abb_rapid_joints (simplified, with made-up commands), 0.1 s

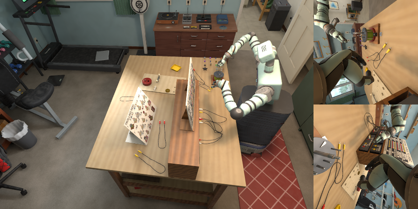R joints 89 94 -66 136 85 -39 -15, 500 -158 215, 71 -2 -70, 3 100 -1, 10, tips 15 23 91, 14 55 92, 6 36 62. L joints 75 73 -50 128 91 -52 -22, 512 113 176, 66 -10 -75, 14 99 0, 10, tips 15 -23 90, 15 -56 91, 5 -36 62. Torso joints 171. Base. Camera 536 1454 1413, 25 -61 -76, -95 -31 -6
T_ROB_R: MoveAbsJ [89.3,93.6,-65.6,135.9,85.3,-39.0,-14.6], v10, fine, tool0;
T_ROB_R: g_MoveTo 10.3;
T_ROB_R: Set_thumb [14.5,23.0,90.7];
T_ROB_R: Set_index [14.3,55.4,92.0];
T_ROB_R: Set_middle [5.5,36.4,62.2];
T_ROB_L: MoveAbsJ [74.9,73.5,-50.2,127.7,90.9,-52.4,-22.0], v10, fine, tool0;
T_ROB_L: g_MoveTo 10.0;
T_ROB_L: Set_thumb [14.8,-23.5,90.2];
T_ROB_L: Set_index [14.8,-55.7,91.5];
T_ROB_L: Set_middle [5.2,-36.4,62.0];
Set_torso [171.2];
Set_base [0.0,0.0,0.0];

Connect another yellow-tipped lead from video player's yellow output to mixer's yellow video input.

T_ROB_R: MoveAbsJ [89.3,93.6,-65.6,136.0,85.3,-39.0,-14.6], v10, fine, tool0;
T_ROB_R: Set_thumb [14.0,23.4,91.4];
T_ROB_R: Set_index [14.0,55.2,92.0];
T_ROB_R: Set_middle [5.5,36.4,62.3];
T_ROB_L: MoveAbsJ [75.4,65.1,-53.5,121.8,92.9,-52.7,-29.0], v400, fine, tool0;
T_ROB_L: g_MoveTo 9.7;
T_ROB_L: Set_thumb [14.5,-23.3,90.3];
T_ROB_L: Set_index [13.9,-55.8,91.3];
T_ROB_L: Set_middle [5.2,-36.4,61.4];
Set_base [0.1,-0.2,0.0];
